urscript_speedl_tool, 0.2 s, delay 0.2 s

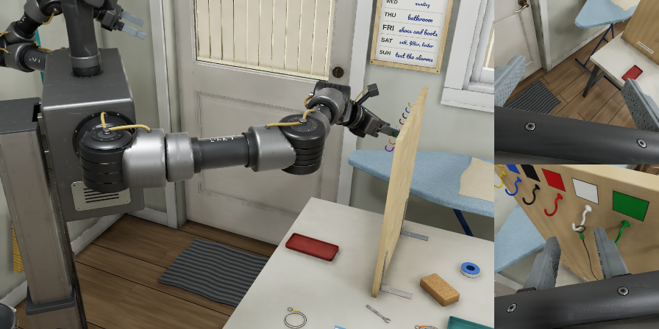R 392 626 1314, 84 45 30, 34 0 -94, 40. L -331 448 1665, 84 50 23, 22 8 -97, 110. Base. Camera 1079, 0 49 87, 100 0 0

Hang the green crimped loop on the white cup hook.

speedl(in_tool([-0.001, -0.001, -0.044, 0.00, 0.00, 0.00]), a=5) # right
rq_move(163) # right
speedl(in_tool([0.000, 0.000, 0.000, 0.00, 0.00, 0.00]), a=5) # left
rq_move(0) # left
set_base([0.000, 0.000, 0.00])
